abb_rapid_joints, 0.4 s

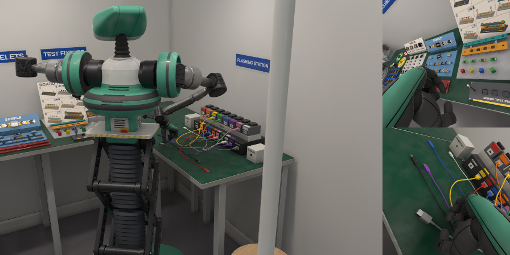R joints 74 39 -120 120 -159 83 -55, 357 -124 24, 0 -1 -100, 93 -38 0, 8, tips 18 31 107, 18 64 108, 6 44 74, -10 40 66, -21 39 60. L joints 101 78 -105 130 -122 107 -56, 375 360 247, -1 1 -100, -25 -97 0, 8, tips 18 -31 107, 18 -64 108, 6 -44 75, -10 -40 66, -21 -39 59. Torso joints 344. Base. Camera -1523 -482 763, 94 11 -32, 12 -99 0
T_ROB_R: MoveAbsJ [74.5,39.2,-120.1,120.1,-159.0,83.5,-55.0], vmax, fine, tool0;
T_ROB_R: g_MoveTo 7.6;
T_ROB_R: Set_thumb [17.7,31.0,106.6];
T_ROB_R: Set_index [17.6,63.7,108.0];
T_ROB_R: Set_middle [6.5,43.6,74.2];
T_ROB_R: Set_ring [-9.8,40.0,66.4];
T_ROB_R: Set_little [-21.1,39.4,59.9];
T_ROB_L: MoveAbsJ [101.4,77.8,-104.5,129.9,-121.9,107.2,-55.9], vmax, fine, tool0;
T_ROB_L: g_MoveTo 8.4;
T_ROB_L: Set_thumb [17.9,-30.6,106.8];
T_ROB_L: Set_index [17.7,-64.1,107.9];
T_ROB_L: Set_middle [6.4,-43.8,74.6];
T_ROB_L: Set_ring [-10.1,-40.3,65.8];
T_ROB_L: Set_little [-21.2,-39.0,59.5];
Set_torso [343.7];
Set_base [0.0,0.0,0.0];

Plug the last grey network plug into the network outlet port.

T_ROB_R: MoveAbsJ [71.7,35.1,-118.7,115.0,-158.2,84.5,-52.0], vmax, fine, tool0;
T_ROB_R: g_MoveTo 7.4;
T_ROB_R: Set_thumb [17.6,31.2,106.6];
T_ROB_R: Set_index [17.4,63.4,107.9];
T_ROB_R: Set_middle [6.5,43.7,74.4];
T_ROB_R: Set_little [-20.8,39.4,60.0];
T_ROB_L: g_MoveTo 8.8;
T_ROB_L: Set_thumb [18.0,-30.5,106.8];
T_ROB_L: Set_index [17.6,-63.8,107.9];
T_ROB_L: Set_middle [6.3,-44.0,74.7];
T_ROB_L: Set_ring [-10.2,-40.3,65.4];
T_ROB_L: Set_little [-21.6,-38.9,59.4];
